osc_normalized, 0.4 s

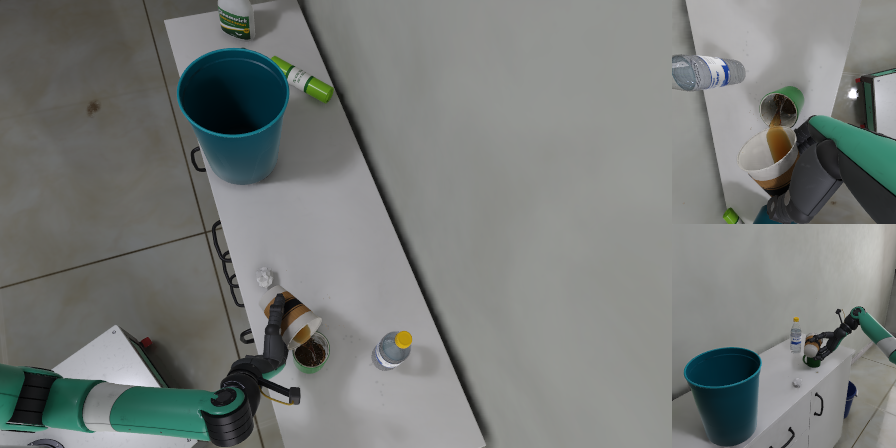R 587 -211 151, 77 63 -11, 0 -17 -99, 62, tips 22 15 153, 30 99 155, 6 97 154. Camera 434 -419 1161, 33 26 -91, 75 -65 9

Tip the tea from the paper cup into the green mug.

[0.001, -0.014, 0.007, 0.106, -0.001, -0.001, 0.20, 0.000, 0.000, 0.000, 0.000, 0.000, 0.000, 0.000, 0.000, 0.000]
